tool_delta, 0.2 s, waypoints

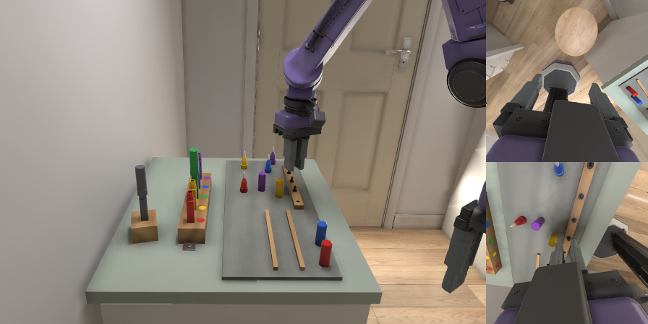R 125 336 766, 0 100 0, 90 1 45, 16. L 257 256 260, 0 100 0, -58 0 82, 94. Camera 421, 1 40 92, 100 -3 0

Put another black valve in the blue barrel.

R500502504499500497500 L500500500
